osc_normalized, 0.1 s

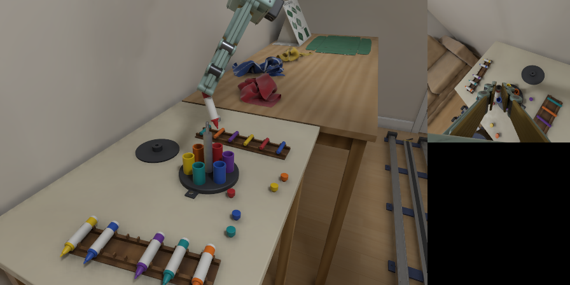R 760 -58 224, 26 53 -80, 49 -79 -37, 16. Camera 497 432 407, 40 -77 -50, -89 -45 -2

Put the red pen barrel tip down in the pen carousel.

[-0.009, -0.055, -0.030, -0.021, -0.115, 0.117, 0.91]
